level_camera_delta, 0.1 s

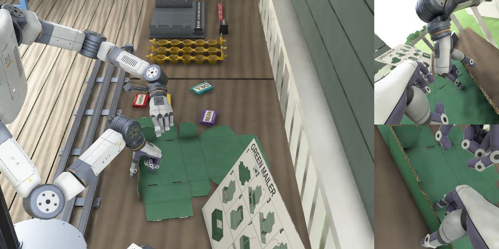R -160 1108 1248, -17 98 -13, 77 21 61, 46, tips 15 1 126, 14 82 129, 6 44 69, -10 41 61, -22 40 55. L -113 1038 1339, 6 90 -42, -12 43 90, 28, tips 16 -17 106, 16 -77 108, 6 -43 74, -10 -41 66, -21 -39 59. Base. Camera 1135, -1 59 81, 100 1 0

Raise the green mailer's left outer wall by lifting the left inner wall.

R497516497497500504504t500500500i500509499m500500499r500500499l500500500 L502520498504500501500t500500500i500501500m500500500r500500499l500500500
